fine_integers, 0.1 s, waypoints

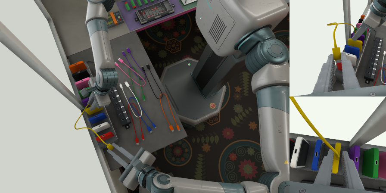R 725 38 199, 46 -1 -89, -1 -100 0, 19. L 693 287 356, 40 -72 -56, -87 -49 0, 16. Base. Camera 609 388 1226, -12 -27 -96, -91 42 0
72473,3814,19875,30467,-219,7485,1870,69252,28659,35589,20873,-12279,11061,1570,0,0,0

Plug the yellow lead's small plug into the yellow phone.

72459,3816,19905,30470,-218,7520,1870,69279,28655,35563,20873,-12281,11061,0,-33,57,1
